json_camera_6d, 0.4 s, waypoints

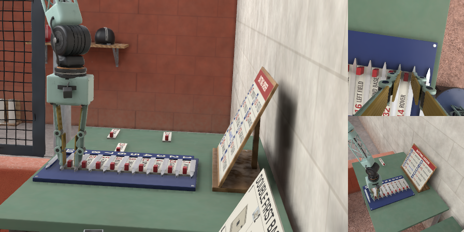R -303 119 1634, -4 98 20, -100 -6 6, 30. Camera 489, 4 -98 -19
{"arm": {"position": [-0.303, 0.119, 1.634], "rotation": [-0.071, 0.192, -0.979, -0.997, -0.056, 0.061], "gripper": 0.030}}

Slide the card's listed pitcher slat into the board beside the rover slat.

{"arm": {"position": [-0.301, 0.099, 1.631], "rotation": [-0.071, 0.193, -0.979, -0.997, -0.056, 0.061], "gripper": 0.030}}
